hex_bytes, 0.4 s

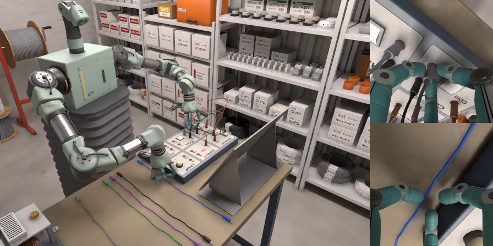R -101 826 943, 10 99 10, 70 -14 70, 24, tips 0 -20 133, 17 9 133, -18 10 133. L 28 780 1290, 8 97 -24, -37 25 89, 17, tips 0 17 145, 14 -9 146, -13 -8 145. Base. Camera 841, -1 50 86, 100 1 0

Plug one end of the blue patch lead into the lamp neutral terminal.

7FA7F6867800800800EF180083F7FC7BF7D87FC8467E580180A7D14C2800800800CB380080C7FC8018007FA8017FF7FD8047FF7FF
